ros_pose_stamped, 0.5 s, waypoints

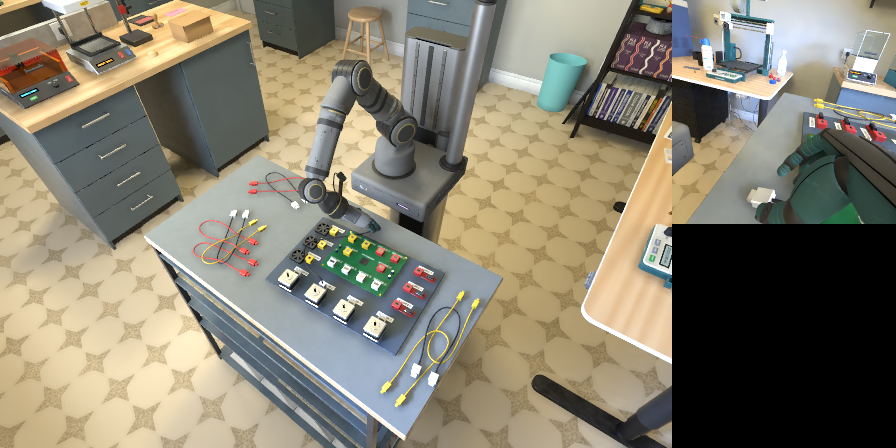R 348 109 897, -57 8 -82, 13 99 0, 20, tips 12 16 105, 13 62 106, 5 36 62. Base. Camera 1009 553 1758, -51 -45 -73, -62 78 -5
pose: {position: {x: 0.3482, y: 0.1091, z: 0.8974}, orientation: {x: -0.061, y: -0.952, z: -0.021, w: 0.300}}
gripper: {position: 0.0203}
thumb: {thumb_x: 0.0125, thumb_y: 0.0163, thumb_z: 0.1047}
index: {index_x: 0.0131, index_y: 0.0620, index_z: 0.1057}
middle: {middle_x: 0.0052, middle_y: 0.0365, middle_z: 0.0621}
base: {forward: 0.0000, left: 0.0000, turn_left: 0.000}

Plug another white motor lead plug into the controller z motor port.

pose: {position: {x: 0.3414, y: 0.1103, z: 0.8754}, orientation: {x: -0.061, y: -0.951, z: -0.022, w: 0.301}}
thumb: {thumb_x: 0.0126, thumb_y: 0.0162, thumb_z: 0.1047}
index: {index_x: 0.0130, index_y: 0.0623, index_z: 0.1057}
middle: {middle_x: 0.0052, middle_y: 0.0365, middle_z: 0.0623}
base: {forward: 0.0000, left: 0.0001, turn_left: 0.000}
